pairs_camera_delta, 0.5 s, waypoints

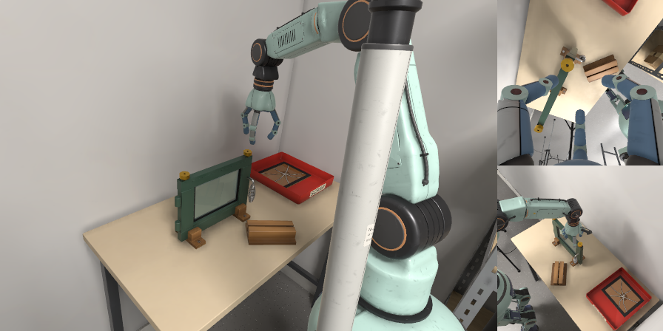R 25 -97 980, -11 88 46, 69 40 -60, 74, tips 0 -46 147, 39 23 146, -39 22 147. Base. Camera 1450, 11 -88 -46

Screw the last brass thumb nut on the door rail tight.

position x=+31 y=-8 z=-55 rotation rx=-0.2 ry=+0.0 rz=-0.2 grip=+1 thumb thumb_x=+0 thumb_y=+0 thumb_z=+0 index index_x=+0 index_y=+0 index_z=+0 middle middle_x=+0 middle_y=+0 middle_z=+0 | base forward=+0 left=+0 turn_left=+0.0
